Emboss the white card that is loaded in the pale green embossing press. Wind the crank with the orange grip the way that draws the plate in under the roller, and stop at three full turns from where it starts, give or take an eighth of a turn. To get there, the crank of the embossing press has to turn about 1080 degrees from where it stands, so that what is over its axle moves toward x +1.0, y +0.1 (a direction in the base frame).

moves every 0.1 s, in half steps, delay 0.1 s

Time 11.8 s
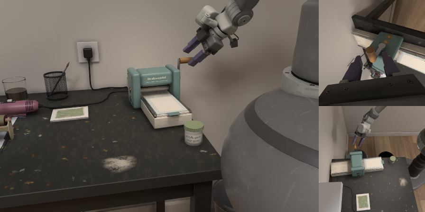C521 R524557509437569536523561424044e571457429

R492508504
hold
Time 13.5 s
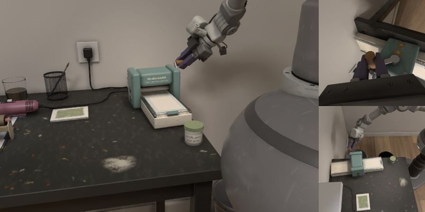C521 R518566523436568536523561424021e562474433

R496594512
R502598490e506584496
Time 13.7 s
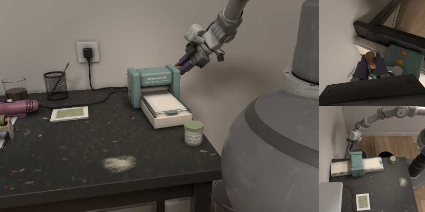C521 R517573526436568536523562425021e560485434

R509592466e520546498
R517580446e536510499
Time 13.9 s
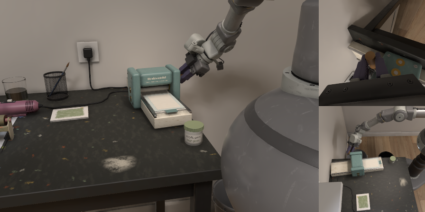C521 R517581525436568536523562425021e560493433

R523562428e552476501
R525540416e564452499
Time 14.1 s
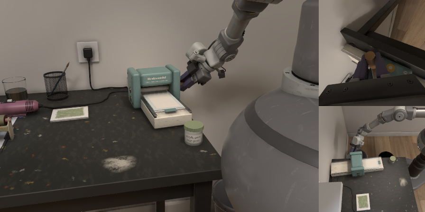C521 R518587520436568537522562425022e562495433

R526514406e578436497
R526488404
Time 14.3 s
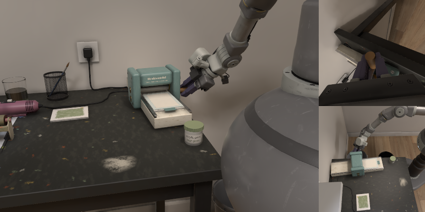C521 R521590513436567538522563425022e568491433

R524460410
R521436422
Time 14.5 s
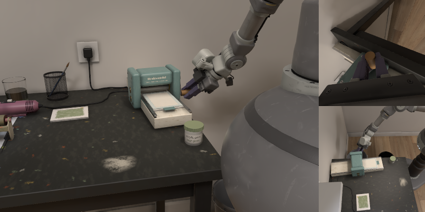C521 R523588505437567538522563425021e575485433

R515416440e552406477
R507404462e530404476
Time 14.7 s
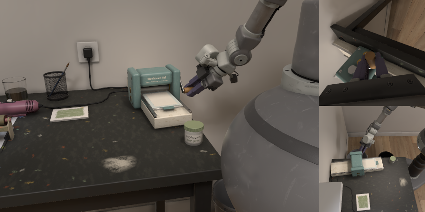C521 R525583499437568537522562425021e581477431

R500398488498500500500e502408480
R494400512
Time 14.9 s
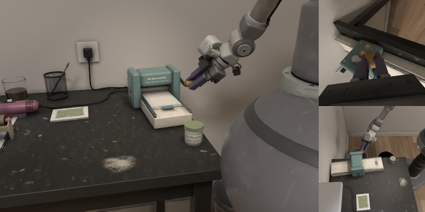C521 R526575497437568537523562425021e585469429

R487408540
R479424562
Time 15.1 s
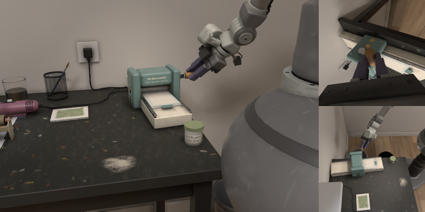C521 R525566497437569536523561424021e583461428

R473448582
R472474594
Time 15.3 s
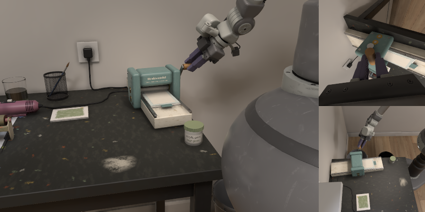C521 R524560503437569536523561424021e578457428

R470502597
R472528594
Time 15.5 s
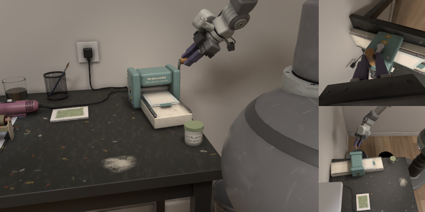C521 R521558511436569535523561424021e571459429

R475552582
R479572566
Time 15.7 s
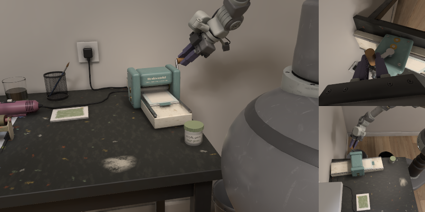C521 R519561519436569535523560424021e566466431

R487586544
R492596524
